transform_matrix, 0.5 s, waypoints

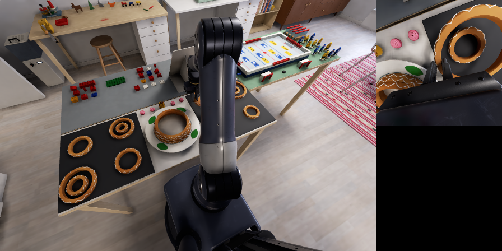R 528 -141 74, -1 1 -100, 0 -100 -1, 16. Base. Camera 6 125 694, 50 -22 -84, -40 -92 0
matrix: 1.000 0.003 -0.006 0.528 0.003 -1.000 0.008 -0.141 -0.006 -0.008 -1.000 0.074; gripper: 0.016
base: 0.000 0.000 0.000

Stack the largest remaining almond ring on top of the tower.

matrix: 1.000 0.003 -0.010 0.475 0.003 -1.000 0.000 -0.016 -0.010 0.000 -1.000 0.108; gripper: 0.013
